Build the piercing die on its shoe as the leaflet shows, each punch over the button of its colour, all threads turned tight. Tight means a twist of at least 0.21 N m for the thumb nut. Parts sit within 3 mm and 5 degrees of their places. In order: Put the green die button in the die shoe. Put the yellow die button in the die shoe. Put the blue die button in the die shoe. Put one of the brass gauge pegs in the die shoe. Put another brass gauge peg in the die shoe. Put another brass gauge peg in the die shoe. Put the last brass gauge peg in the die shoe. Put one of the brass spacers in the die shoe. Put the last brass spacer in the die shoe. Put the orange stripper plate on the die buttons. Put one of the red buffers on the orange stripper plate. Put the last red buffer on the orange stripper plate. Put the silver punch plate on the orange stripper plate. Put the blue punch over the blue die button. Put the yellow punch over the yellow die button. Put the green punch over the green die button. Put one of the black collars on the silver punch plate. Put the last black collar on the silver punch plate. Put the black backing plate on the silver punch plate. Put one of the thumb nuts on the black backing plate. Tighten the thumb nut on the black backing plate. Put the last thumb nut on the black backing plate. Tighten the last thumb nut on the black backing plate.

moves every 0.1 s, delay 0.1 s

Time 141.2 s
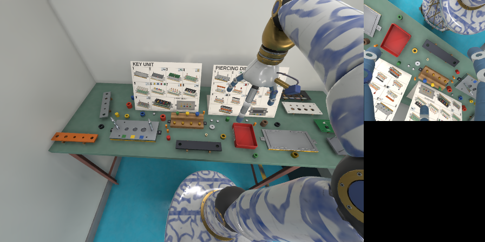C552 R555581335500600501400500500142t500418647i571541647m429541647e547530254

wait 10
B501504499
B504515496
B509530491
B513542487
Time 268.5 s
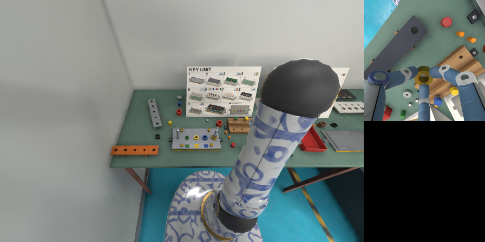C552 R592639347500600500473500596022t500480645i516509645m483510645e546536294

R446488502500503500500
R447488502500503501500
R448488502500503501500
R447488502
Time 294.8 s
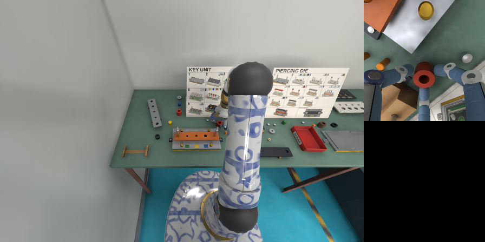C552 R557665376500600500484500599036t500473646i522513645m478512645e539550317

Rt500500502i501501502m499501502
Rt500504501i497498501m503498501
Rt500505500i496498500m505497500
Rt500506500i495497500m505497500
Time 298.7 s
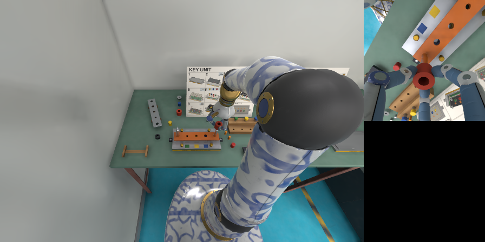C552 R545634350500600500484500599026t500479646i518511646m482511646e538531280

R500512500
R500515500
R500518500
R500520500
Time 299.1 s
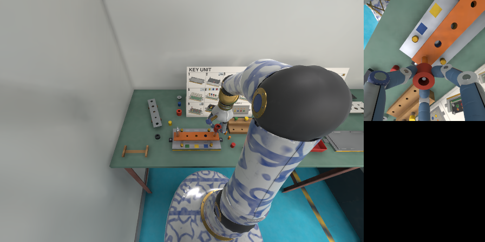C552 R545640350500600500484500599026t500479646i518511646m482510646e537532283

R500520500
R500520500
R500520500
R500516500
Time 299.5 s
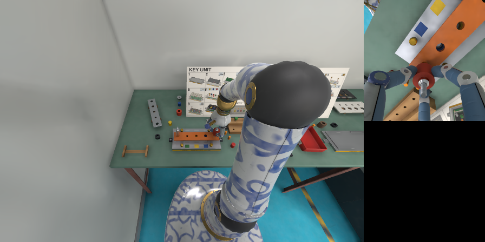C552 R545648350500600500484500599026t500479646i518511646m482510646e536534289

R500510500
R500504500
hold
hold
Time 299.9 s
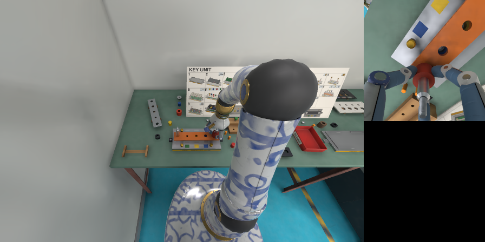C552 R545653350500600500484500599026t500479646i518511646m482510646e536535292

Rt500511495i487492493m514490492
Rt500501500i499500500m501500500
Rt500499500i501500500m499500500
Rt500499500i501501500m499501500
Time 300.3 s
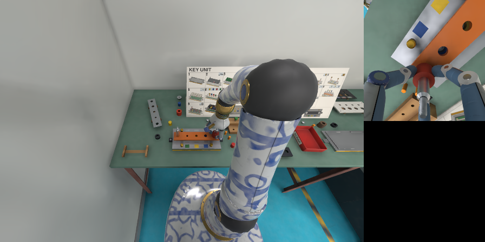C552 R545653350500600500484500599029t500477647i520512646m481511647e536535292

Rt500498500i501501500m499500500
Rt500498500i502501500m498501500
Rt500491500i507504500m492505500
Rt500493500m492504500
Rm495503500
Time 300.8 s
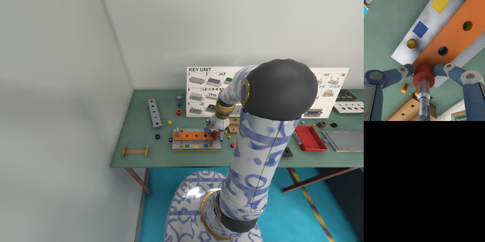C552 R545653350500600500484500599041t500471647i524514646m476514647e536535292

Rm498501500
R500496500
R500488500
R500478500
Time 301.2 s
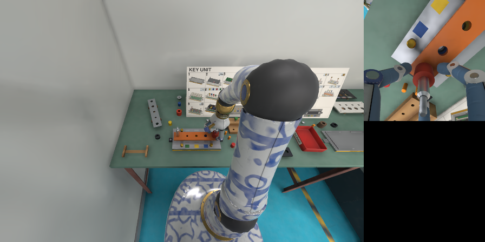C552 R545652350500600500484500599047t500468647i527516646m473516647e536535292

R500467500
R498459502500499500500t500498500i502501500m498501500
R494455506500497500500
R485462515500495500500t500498500
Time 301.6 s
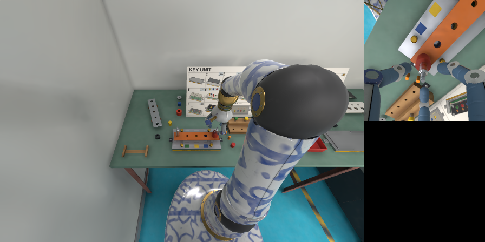C552 R544638351500600500483500599049t500467647i528517646m472516647e537532284

R474478527499493500500
R465492536499491500500
R462500539500490500500
R461502539500490500500e482514534
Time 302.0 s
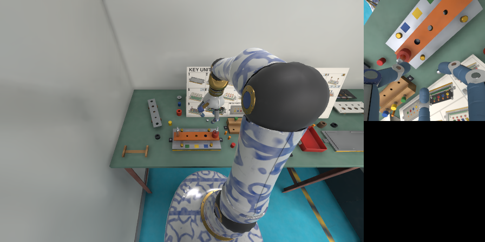C552 R533630362500600499472501596052t500466647i529517646m471517647e535533287

R461503539501490500500e481516534
R461504540501490501500e482518534
R462504538501490501500
R462504538501490501500
